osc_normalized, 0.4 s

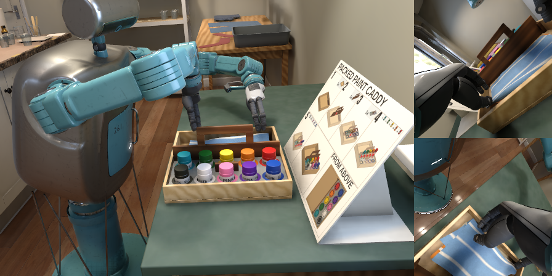R 406 9 81, 17 -40 -90, -15 89 -43, 17, tips 15 31 124, 21 63 126, 4 63 126. L 599 33 71, 19 -39 -90, -15 89 -42, 18, tips 15 -31 124, 21 -63 125, 4 -64 125. Base. Camera 654 -983 518, -19 89 -42, 98 18 -7

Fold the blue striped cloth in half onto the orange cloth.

[0.001, -0.016, 0.000, 0.051, 0.004, 0.000, 0.47, -0.001, -0.025, 0.000, 0.000, 0.025, 0.000, 0.000, 0.023, 0.000, 0.000, -0.022, 0.020, 0.066, 0.015, -0.001, 0.43, -0.001, 0.028, 0.000, 0.000, -0.026, 0.000, 0.000, -0.025, 0.000, 0.000, 0.000, 0.000]
